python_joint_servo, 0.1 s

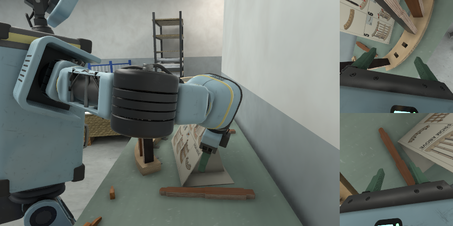R joints 74 92 -74 110 -76 75 -104, 328 -453 143, -1 30 -95, 88 46 14, 66. L joints 71 53 -69 124 -110 55 -59, 422 105 171, 31 -60 -74, -68 40 -61, 100. Torso joints 506. Base. Camera -141 -860 471, 61 74 -27, 77 -64 -2
right.servo_j([1.285, 1.601, -1.287, 1.928, -1.322, 1.313, -1.808])
right.gripper.move(0.066)
left.servo_j([1.234, 0.923, -1.208, 2.172, -1.927, 0.952, -1.035])
left.gripper.move(0.100)
torso.move(0.506)
base.move(0.000, 0.000, 0.000)

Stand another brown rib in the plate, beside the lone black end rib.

right.servo_j([1.322, 1.444, -1.331, 1.689, -1.344, 1.426, -1.998])
left.servo_j([1.233, 0.923, -1.209, 2.171, -1.927, 0.951, -1.037])
